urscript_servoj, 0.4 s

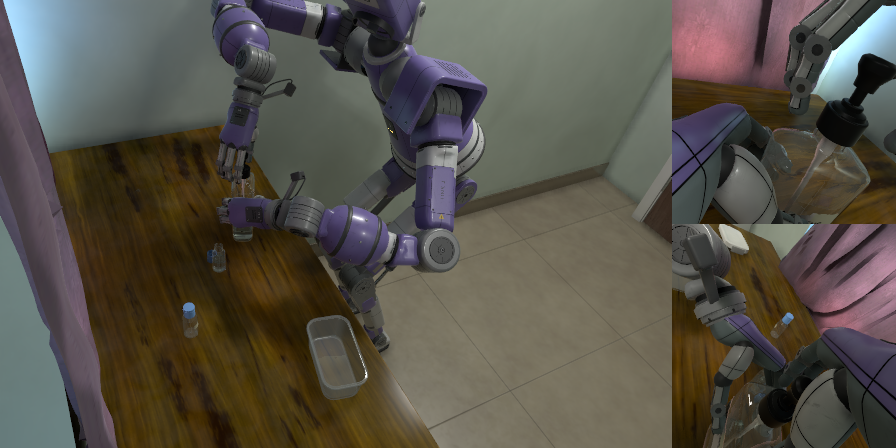R joints 136 24 -96 111 75 -57 46, 482 79 193, 1 0 -100, 66 75 0, 63, tips 15 8 124, 21 86 126, 4 85 126, -12 86 122. L joints 50 45 -19 113 85 -53 31, 489 96 104, -19 -80 -57, -97 24 0, 45, tips 15 -14 125, 21 -73 126, 4 -75 125, -13 -75 121. Torso joints 328. Camera 837 1012 958, -41 -61 -67, -88 46 12
servoj([2.3756, 0.4158, -1.6768, 1.9316, 1.3049, -1.0002, 0.8042]) # right
rq_move(88) # right
set_thumb([0.015, 0.008, 0.124]) # right
set_index([0.021, 0.086, 0.126]) # right
set_middle([0.004, 0.085, 0.126]) # right
set_ring([-0.012, 0.086, 0.122]) # right
servoj([0.8715, 0.7933, -0.3396, 1.9657, 1.4767, -0.9323, 0.5346]) # left
rq_move(136) # left
set_thumb([0.015, -0.014, 0.125]) # left
set_index([0.021, -0.073, 0.126]) # left
set_middle([0.004, -0.075, 0.125]) # left
set_ring([-0.013, -0.075, 0.121]) # left
set_torso([0.328])

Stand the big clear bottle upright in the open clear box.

servoj([2.2125, 0.4053, -1.5113, 1.6524, 1.8550, -1.0398, -0.3724]) # right
rq_move(89) # right
set_middle([0.004, 0.086, 0.126]) # right
servoj([0.8715, 0.7933, -0.3399, 1.9650, 1.4770, -0.9325, 0.5338]) # left
rq_move(176) # left
set_thumb([0.014, -0.040, 0.120]) # left
set_index([0.020, -0.059, 0.123]) # left
set_middle([0.005, -0.066, 0.122]) # left
set_ring([-0.013, -0.071, 0.121]) # left
